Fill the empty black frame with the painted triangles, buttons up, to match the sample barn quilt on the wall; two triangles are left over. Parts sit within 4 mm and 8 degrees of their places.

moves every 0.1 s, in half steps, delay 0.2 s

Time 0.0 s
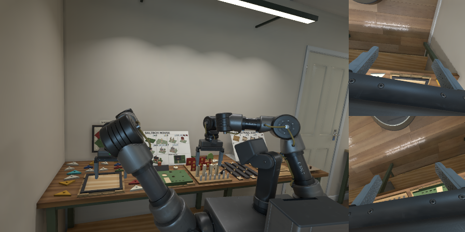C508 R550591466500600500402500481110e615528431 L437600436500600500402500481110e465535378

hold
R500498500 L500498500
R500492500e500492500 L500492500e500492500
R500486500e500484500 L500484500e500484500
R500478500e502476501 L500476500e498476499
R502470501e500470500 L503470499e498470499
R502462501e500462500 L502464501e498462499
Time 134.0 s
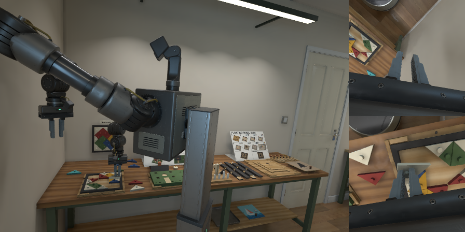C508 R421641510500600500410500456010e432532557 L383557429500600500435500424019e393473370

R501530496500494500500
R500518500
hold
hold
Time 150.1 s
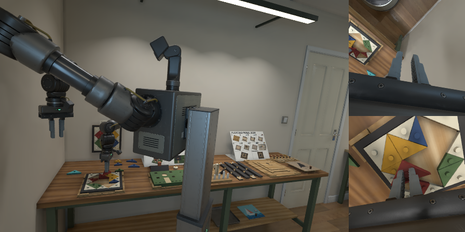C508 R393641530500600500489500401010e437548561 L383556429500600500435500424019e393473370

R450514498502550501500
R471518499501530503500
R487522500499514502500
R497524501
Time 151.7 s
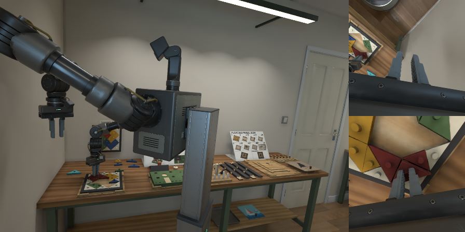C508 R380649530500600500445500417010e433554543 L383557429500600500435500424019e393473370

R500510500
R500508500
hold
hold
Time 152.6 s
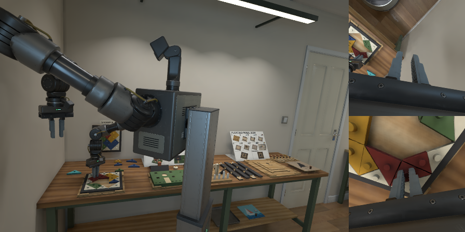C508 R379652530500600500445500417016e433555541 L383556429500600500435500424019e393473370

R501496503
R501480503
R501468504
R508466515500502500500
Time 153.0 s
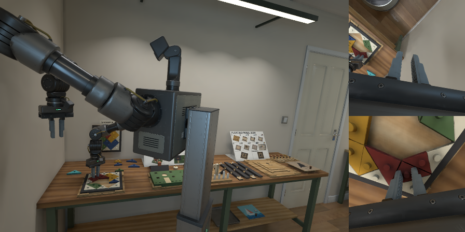C508 R380650530500600500445500417019e433554542 L383557429500600500435500424019e393473370

R518474535500506500500
R529482565500510500500
R541488592500514500500
R553490613498518499500
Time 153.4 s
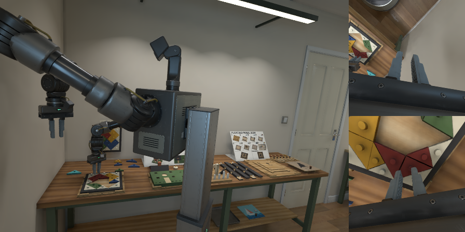C508 R381645534499600500443500418019e435552554 L383557429500600500435500424019e392473370

R560490623498520499500
R560492628500522500500e562490603
R560494630501522498500e564486591
R559496627500522500500e563488582
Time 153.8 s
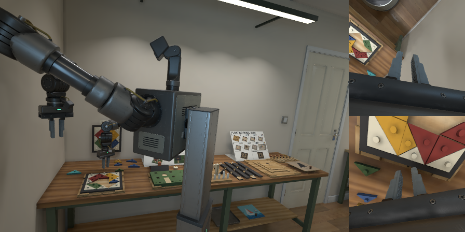C508 R391643556499600500433500426019e447551575 L383556429500600500435500424019e392473370

R559500627498520499500
R560504628498520499500
R560506628500520500500
R560508628500520500500
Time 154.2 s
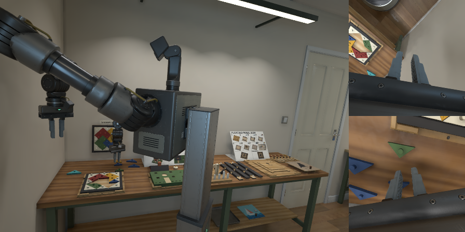C508 R403643582500600500423500436019e459549590 L383557429500600500435500424019e392473370

R557510625500520500500
R550510610500518500500
R542510590503516499500
R531512565503512499500
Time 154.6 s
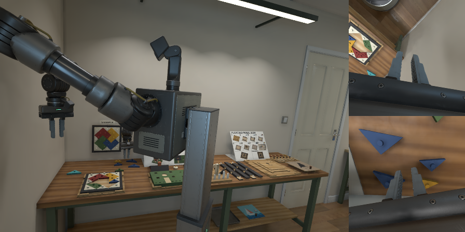C508 R416645609500600499414499448019e469549597 L383556429500600500435500424019e392473370

R517518537
R507532517500502500500
R501542504
R500542500
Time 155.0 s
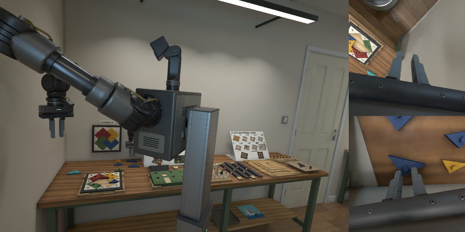C508 R420647618500600500412500453019e469551597 L383556429500600500435500424019e392473370

R500532500
hold
R500506500
hold
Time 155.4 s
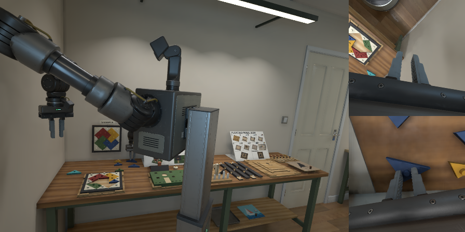C508 R420655618500600500412500453019e466555593 L383557429500600500435500424019e392473370

hold
R500500500500500500481
hold
hold
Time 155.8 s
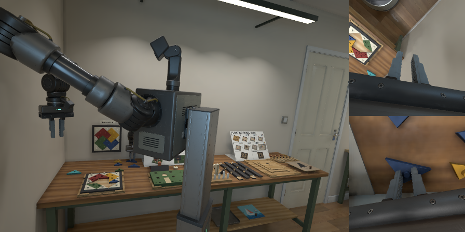C508 R420655618500600500412500453019e466556593 L383556429500600500435500424019e392473370

hold
hold
R500490500
R500474500e515476520
R501452492500498500500
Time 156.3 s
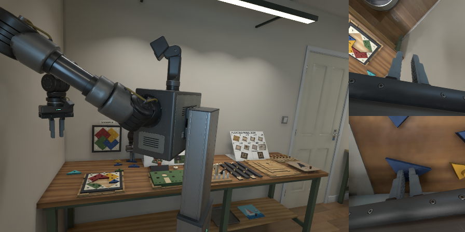C508 R420655618500600500412500453010e466555593 L383556429500600500435500424019e392473370

R500436475500494500500
R497438446500486500500
R494456418500476500500
R492476392498468499500
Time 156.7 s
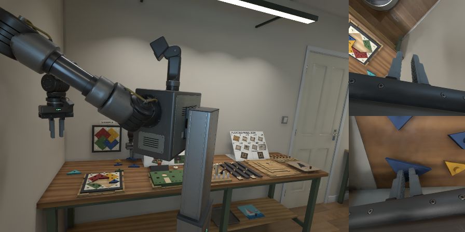C508 R419644614500600501414500450010e472548600 L383556429500600500435500424019e393473370

R491486377498464499500e494496498
R491490368498460499500e480500489
R491492364500460500500e471506480
R490494366500460500500e461508472
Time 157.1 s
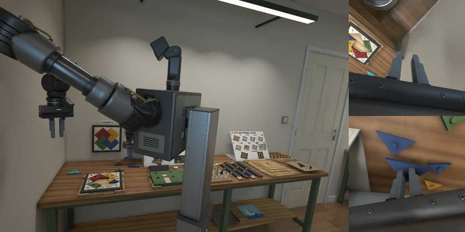C508 R418641594500600500425500433010e472547600 L383556429500600500435500424019e393473370

R490496366498460499500e451506464
R490498366498460499500e441496457
R490500366500462500500e435496449
R490504366500460500500e434504440
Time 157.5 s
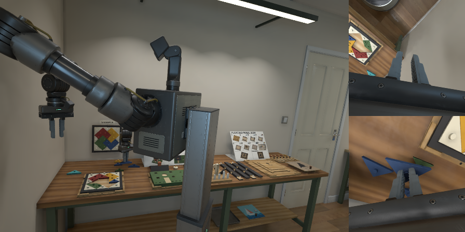C508 R416640568500600500446500416010e463548594 L383556429500600500435500424019e392473370

R493506365500460500500e427498429
R492506367501460498500e426496420
R490508366500460500500e430502413
R491510375498464499500e443514413
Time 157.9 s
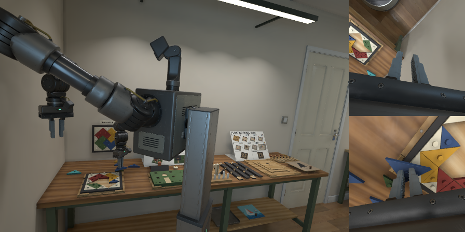C508 R414641538500600501474501403010e449547580 L383556429500600500435500424019e392472370

R493508390498468499500e453514419
R496510418500476500500e467512436
R497516446500484500500
R498520474500492500500
